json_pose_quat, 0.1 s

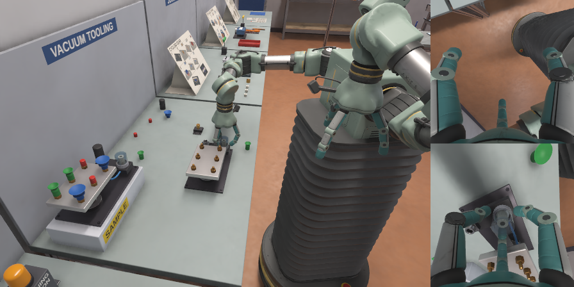R 487 -89 66, 0 0 -100, -33 95 0, 46, tips 0 -31 147, 27 15 146, -27 16 147. L 268 327 345, 0 0 -100, 0 -100 0, 142, tips 0 82 147, 71 -41 147, -71 -41 147. Base. Camera 611 817 700, -8 -81 -57, -100 10 1
{"right": {"position": [0.487, -0.089, 0.066], "rotation": [0.000, -0.165, 0.986, -0.001], "gripper": 0.046, "thumb": [0.000, -0.031, 0.147], "index": [0.027, 0.015, 0.146], "middle": [-0.027, 0.016, 0.147]}, "left": {"position": [0.268, 0.327, 0.345], "rotation": [0.001, 1.000, 0.000, -0.001], "gripper": 0.142, "thumb": [0.000, 0.082, 0.147], "index": [0.071, -0.041, 0.147], "middle": [-0.071, -0.041, 0.147]}, "base": [0.000, 0.000, 0.000]}

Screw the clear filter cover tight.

{"right": {"position": [0.487, -0.090, 0.066], "rotation": [0.000, -0.466, 0.885, -0.001], "thumb": [0.000, -0.032, 0.147]}, "left": {"position": [0.268, 0.326, 0.346]}}
